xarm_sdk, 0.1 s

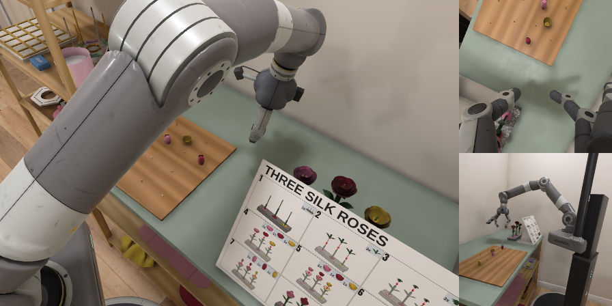R 620 256 186, -15 15 -98, 65 76 1, 57, tips 0 -41 176, 30 125 157, 0 39 178, -30 124 157. Camera 268 -271 764, 31 60 -74, 91 -42 3
arm.set_servo_cartesian([619.5, 256.0, 185.9, 179.2, -12.1, 139.7])
arm.set_gripper_position(316)
arm.move_thumb(0.0, -41.1, 175.6)
arm.move_index(30.3, 124.6, 157.0)
arm.move_middle(0.0, 38.7, 178.0)
arm.move_ring(-30.3, 124.1, 157.1)

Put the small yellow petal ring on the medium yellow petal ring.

arm.set_servo_cartesian([595.6, 295.3, 170.9, 179.0, -12.1, 139.7])
arm.set_gripper_position(317)
arm.move_thumb(0.0, -40.8, 175.6)
arm.move_index(30.3, 124.2, 157.4)
arm.move_middle(0.0, 38.9, 178.0)
arm.move_ring(-30.3, 123.6, 157.5)
